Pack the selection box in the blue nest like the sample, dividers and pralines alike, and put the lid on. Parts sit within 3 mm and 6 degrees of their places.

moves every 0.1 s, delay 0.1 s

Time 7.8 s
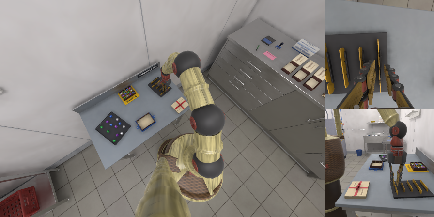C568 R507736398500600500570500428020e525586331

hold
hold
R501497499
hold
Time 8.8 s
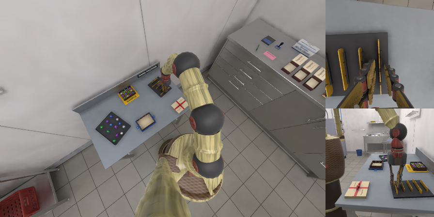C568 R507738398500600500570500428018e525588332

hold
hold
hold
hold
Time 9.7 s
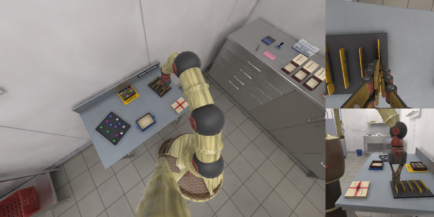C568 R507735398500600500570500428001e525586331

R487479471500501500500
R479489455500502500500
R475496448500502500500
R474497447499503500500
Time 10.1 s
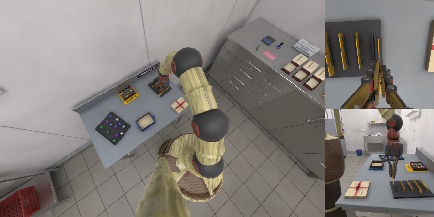C568 R501727387500600501568500427001e522576323

R475498448499503500500
R476499448499502501500
R476499448499502501500
R475498447500503500500
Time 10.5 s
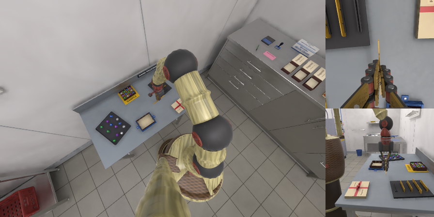C568 R490727365500600501566500425001e515569314

R475498447500503500500
R475498447499502501500
R475498448499502501500
R476498449499503500500
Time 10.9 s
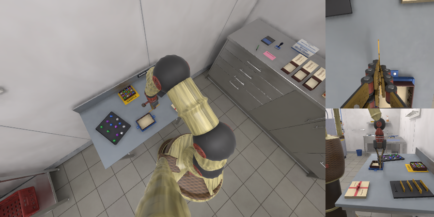C568 R479727343500600501563500422001e507565303

R476498450499503500500
R477499452499502501500
R480500459500502501500
R485501467
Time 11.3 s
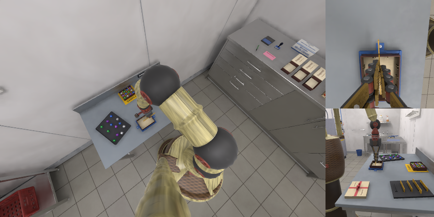C568 R468727320501600501560500420001e497562290

R490503479499501501500
R496505488
R499504495
hold
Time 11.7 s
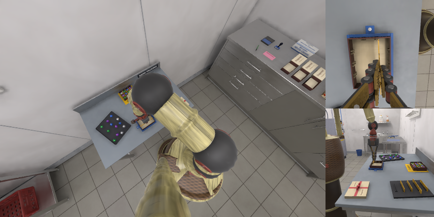C568 R464729313500600500559500419001e495563288

hold
hold
hold
R499501503
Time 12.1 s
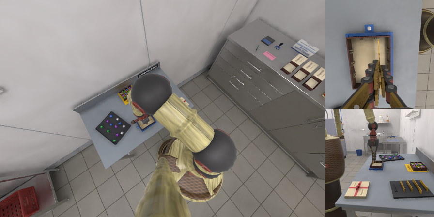C568 R464730313500600500559500419001e494564288

R498504506
R498507504
R500510500
R501511498
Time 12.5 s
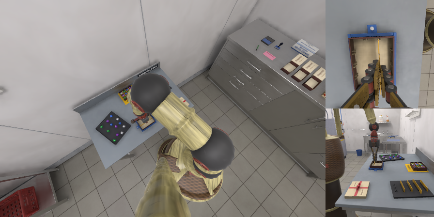C568 R463732315500600500559500419001e493566289

R501510498
R500508499501501500500
R500505499
R501503499
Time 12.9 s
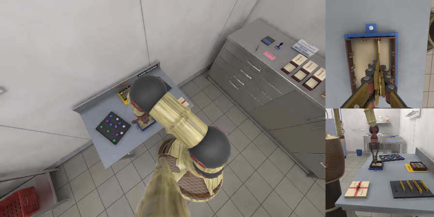C568 R463737314500600500558500419001e491569291

hold
R501499498
hold
hold
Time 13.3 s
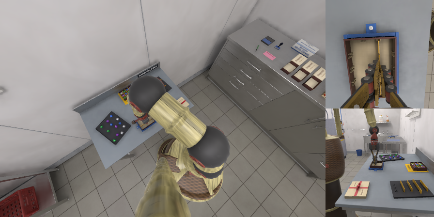C568 R463738315500600501558500419001e490570291

hold
R501499499500500500514
hold
hold
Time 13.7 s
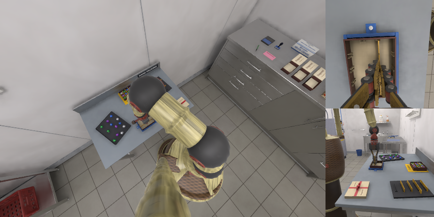C568 R463738315500600501558500419001e490570291

hold
hold
hold
hold
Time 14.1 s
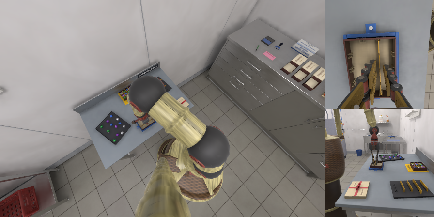C568 R463738315500600500558500419019e490570291

hold
R501494498
R501486499
R502481509500499500500
R506481526
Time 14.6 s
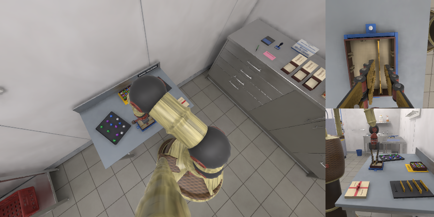C568 R463734315500600501558500419020e493567290

R510486543500498500500
R512493553499498500500
R512498557500498500500
R512499558501498500500
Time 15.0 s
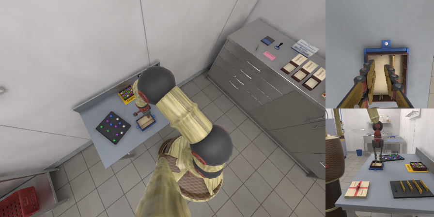C568 R466730331500600500560500420020e498567298

R513498557501497500500
R513498556
R513498557501498500500
R513498557501497500500
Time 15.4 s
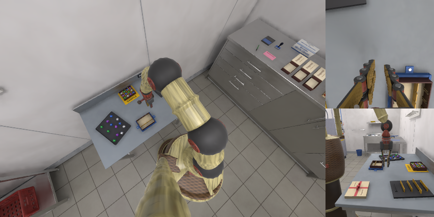C568 R472730355500600499563500422020e504572309

R512498558
R513499557501498500500
R513499557501497500500
R513498557
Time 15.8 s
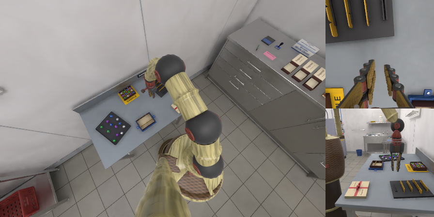C568 R477730380500600499565499424020e508580321

R512498556502498500500
R512498555502498500500
R511499550501498500500
R509498542501498500500
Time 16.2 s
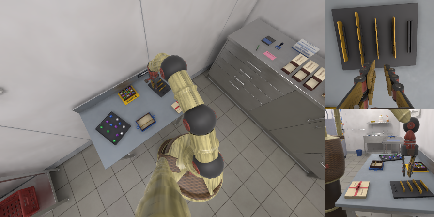C568 R482730404500600499568500427020e513591331

R507499530
R505500519
R503500509501499500500
hold
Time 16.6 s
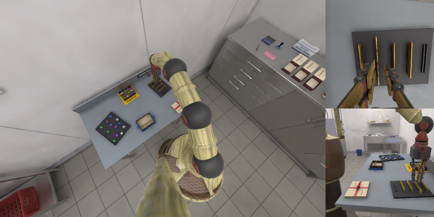C568 R485731418500600499569500428020e515601337

R500497500501500500500
hold
hold
hold
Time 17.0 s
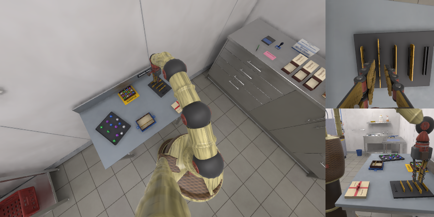C568 R485731420500600500570500428020e515602337

R501503498
R501508498
R501511499
R501510500
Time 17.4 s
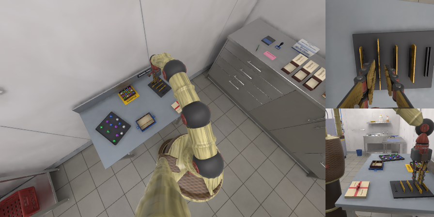C568 R485734420500600500570500428020e515603338

R501508499
R501505498
R500501498
hold
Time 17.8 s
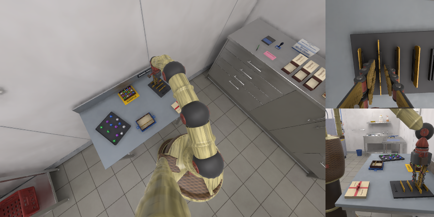C568 R485738420500600500570500428020e515607339

hold
R501498499
R501498499500500500480
hold
hold
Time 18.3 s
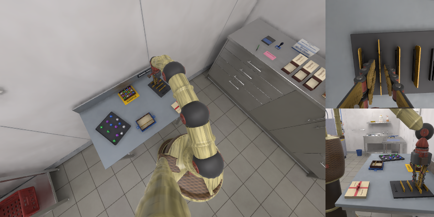C568 R485738420500600500570500428020e515607339

hold
hold
hold
hold
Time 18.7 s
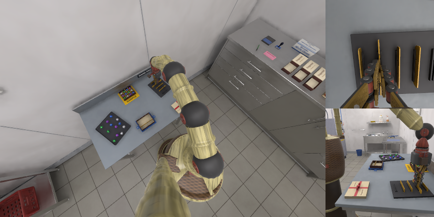C568 R485738420500600500570500428001e515607339

hold
R501497498
R501491498
R501484497
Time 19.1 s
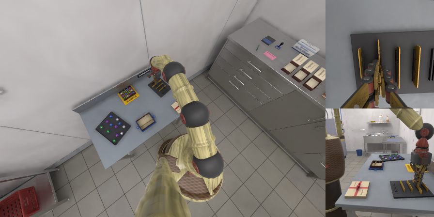C568 R485738420500600500570500428001e515607339

R499476491
R496474480500501500500
R491479463
R487489447500502500500
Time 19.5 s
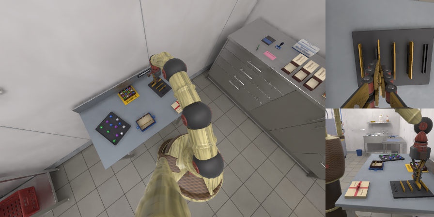C568 R484730416500600500569500428001e514598335

R485496440499503500500
R485498440499503500500
R485499441499502500500
R486499441499502500500
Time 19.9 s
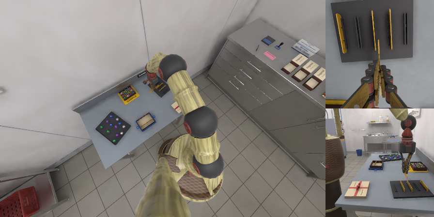C568 R478727394500600501567501425001e510584325

R486498441499503500500
R486498440499503500500
R485497440499502500500
R485498440499502500500
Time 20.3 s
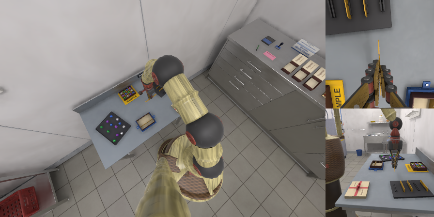C568 R470728366500600501563500423001e504573311

R485498441499503500500
R486498441
R486498442500502500500
R487498445500503500500
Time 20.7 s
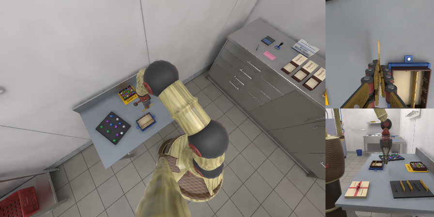C568 R464727341500600501561500421001e498567299

R488499452
R490501462499501501500
R494504475499501501500
R498506487
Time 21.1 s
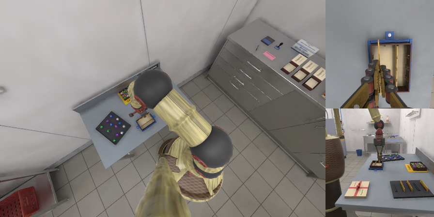C568 R459728325500600501559501419001e494566292

R500504495
hold
hold
hold
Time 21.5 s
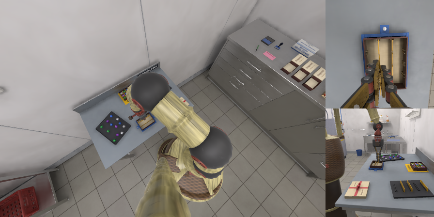C568 R458730321500600500558500419001e493567291

R500503498
R499509499
R500513499
R500512499500500500500
